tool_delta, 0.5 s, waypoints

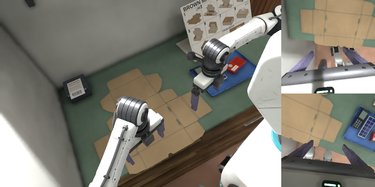R 166 701 445, 0 100 0, 76 0 65, 128. L -79 656 231, 0 100 0, 76 0 65, 128. Base. Camera 833, -12 81 57, 99 15 0

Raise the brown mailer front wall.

R500501500500500500500 L500501500500500500500 B500500524
